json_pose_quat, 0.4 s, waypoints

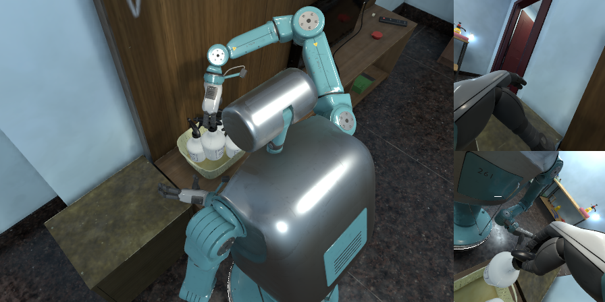R 482 -55 358, 0 0 -100, -50 87 0, 13, tips 7 32 124, 21 58 126, 3 63 126. L 480 128 175, 95 -12 -30, -22 -92 -32, 96, tips 16 22 117, 21 -116 118, 4 -117 119. Base. Camera -74 422 1225, 41 -40 -82, -69 -73 1
{"right": {"position": [0.482, -0.055, 0.358], "rotation": [0.001, -0.257, 0.966, 0.002], "gripper": 0.013, "thumb": [0.007, 0.032, 0.124], "index": [0.021, 0.058, 0.126], "middle": [0.003, 0.063, 0.126]}, "left": {"position": [0.480, 0.128, 0.175], "rotation": [0.063, -0.783, 0.188, -0.589], "gripper": 0.096, "thumb": [0.016, 0.022, 0.117], "index": [0.021, -0.116, 0.118], "middle": [0.004, -0.117, 0.119]}, "base": [0.000, 0.000, 0.000]}

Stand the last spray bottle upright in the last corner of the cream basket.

{"right": {"position": [0.511, -0.082, 0.298], "rotation": [-0.001, -0.257, 0.967, 0.001], "gripper": 0.000, "thumb": [0.018, 0.058, 0.114], "index": [0.020, 0.041, 0.118], "middle": [0.003, 0.058, 0.124]}, "left": {"rotation": [0.063, -0.786, 0.182, -0.588], "thumb": [0.016, 0.023, 0.117]}}
